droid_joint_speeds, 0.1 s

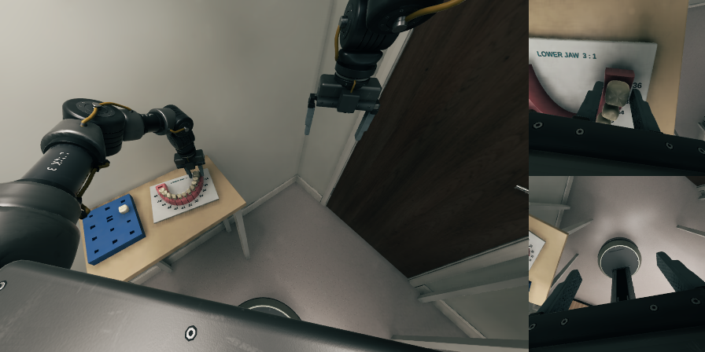R joints 144 -1 -143 97 -32 49 -172, 521 -85 422, 0 0 -100, 0 -100 0, 110. L joints 85 33 -120 58 -60 13 -36, 606 412 58, -1 1 -100, 42 -91 -1, 40. Torso joints 871. Base. Camera 126 14 702, 63 11 -77, 18 -98 0

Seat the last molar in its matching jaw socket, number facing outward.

[0.00, 0.00, 0.00, 0.00, 0.00, 0.00, 0.00, 0.00, 0.17, 0.09, 0.05, 0.22, -0.15, -0.04, 0.06, 0.64, 0.000, 0.000, 0.000, 0.00]
